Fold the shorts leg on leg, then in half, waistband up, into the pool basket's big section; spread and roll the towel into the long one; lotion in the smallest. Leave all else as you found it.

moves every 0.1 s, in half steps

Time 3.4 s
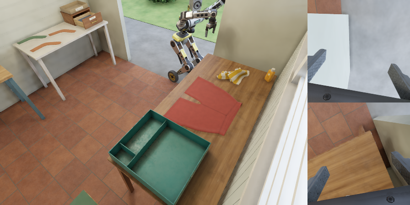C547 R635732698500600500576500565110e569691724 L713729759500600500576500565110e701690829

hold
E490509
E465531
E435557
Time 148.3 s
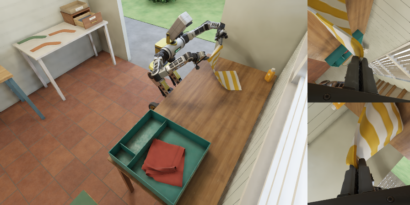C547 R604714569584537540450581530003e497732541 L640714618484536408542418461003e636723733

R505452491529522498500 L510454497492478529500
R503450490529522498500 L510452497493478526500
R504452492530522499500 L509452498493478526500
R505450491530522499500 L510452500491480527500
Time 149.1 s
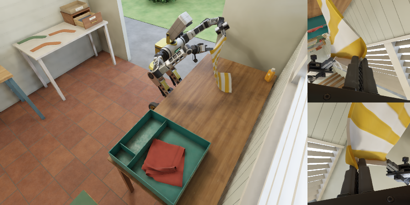C547 R607693567593520529465561571003e499724542 L643693616497520402577438485003e634716732

R505430491532516493500 L512430496484484528500
R505430491532516493500 L512430496484484528500
R505430491532518493500 L512430496485484530500
R507434489532516493500 L512432496484484528500
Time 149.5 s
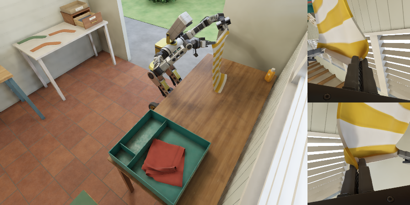C547 R609676566597508522477542588003e501718544 L645676614506508400590457502003e632710730

R505448491525514493500 L509448498487488523500
R504464492518510496500e497476510 L510462500491490515500e486476498
R502470493515508496500e491472512 L508468501493492513500e487478500
R503472498513508497500e476452521 L508468501491492512500
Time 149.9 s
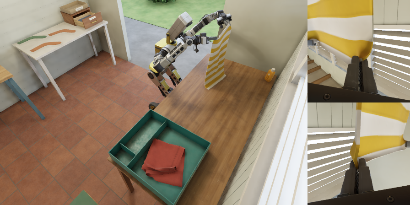C547 R610667565599502516484529594003e502713546 L646667614512502401595470511003e629704729

R503468495515508496500e458428538 L510468500493492513500
R501458492519510495500e454414551 L509460498491490517500e470458501
R500452487523512494500e463416560 L508452497488488520500e448434505
R499462486519512495500e476440547 L508460501491490515500e451444505
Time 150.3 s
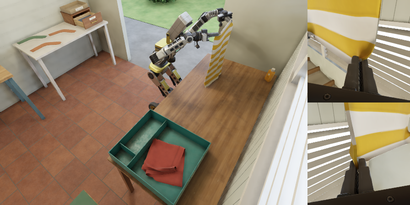C547 R611660565599498512489519597003e494697555 L647661613516498401597481516003e624696729

R500482490509508498500 L508480504496494508500e474474503
R501498492
hold
hold
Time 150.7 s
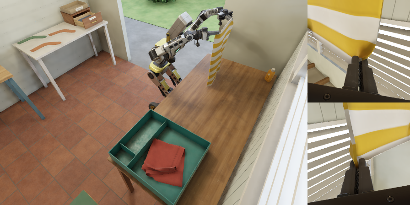C547 R611656564600496509492514599003e493693558 L647657613519496402597486519003e621693729

hold
hold
hold
hold
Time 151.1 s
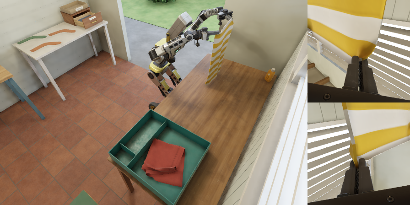C547 R611656564600496509492514599003e493693558 L647657613519496402597486519003e621693729

hold
hold
hold
hold
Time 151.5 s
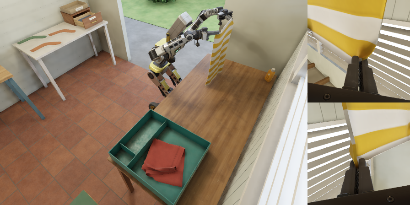C547 R611656564600496509492514599003e493693558 L647657613519496402597486519003e621693729

hold
hold
hold
hold
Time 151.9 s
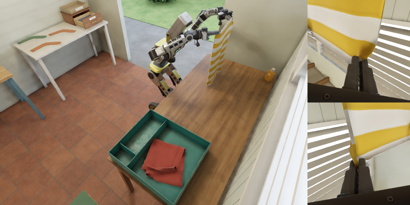C547 R611656564600496509492514599003e493693558 L647657613519496402597486519003e621693729

hold
hold
hold
hold
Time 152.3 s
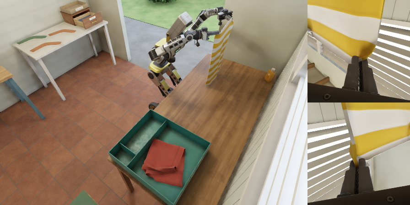C547 R611656564600496509492514599003e493693558 L647657613519496402597486519003e621693729

hold
hold
hold
hold
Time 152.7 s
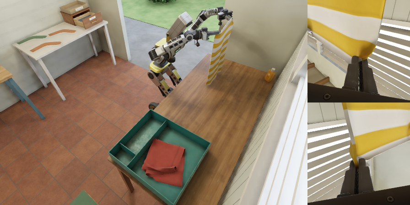C547 R611656564600496509492514599003e493693558 L647657613519496402597486519003e621693729

hold
hold
hold
hold
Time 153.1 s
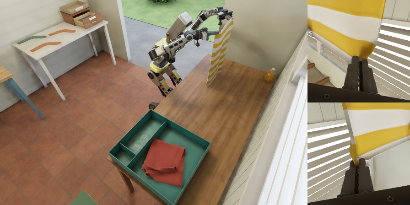C547 R611656564600496509492514599003e493693558 L647657613519496402597486519003e621693729

hold
hold
hold
hold
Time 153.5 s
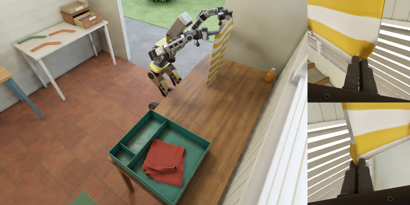C547 R611656564600496509492514599003e493693558 L647657613519496402597486519003e621693729

hold
B501500500
B509500501
L508500504 B524500502
B540500503
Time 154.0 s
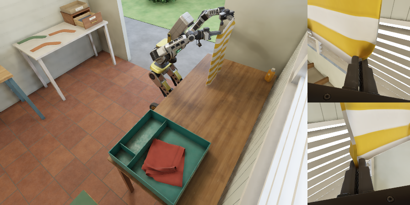C547 R616656561600496509492514599003e497693555 L652657610519496402597486520003e624693726

B549500503
B549500504
B541500503
B527500502
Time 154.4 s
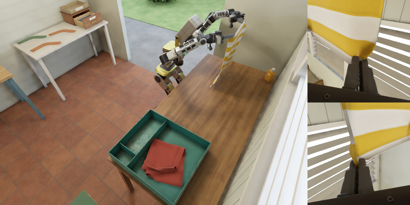C547 R633657549599496510491514599003e514693542 L669657598520496402597486520003e639693715

B511500501
hold
hold
hold
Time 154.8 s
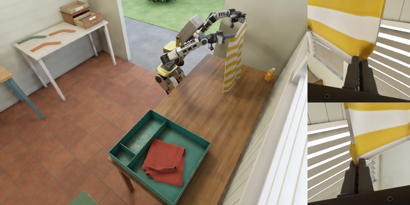C547 R634656549599496510491514599003e516693541 L669657598520496402597486521003e641693713

hold
hold
R500500500500500500500 L500500500500500500500
R500500500 L500500500
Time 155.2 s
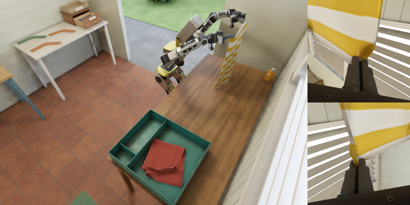C547 R634656549599496511490514599003e516694541 L669657598520496402597486520003e641693713

hold
hold
hold
hold
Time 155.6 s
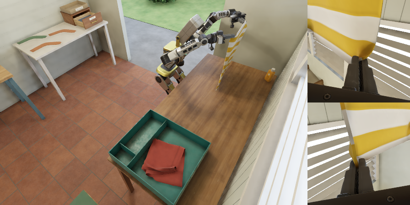C547 R634656549599496511490514599003e516694541 L669657598519496402597486520003e641693713

hold
hold
hold
hold
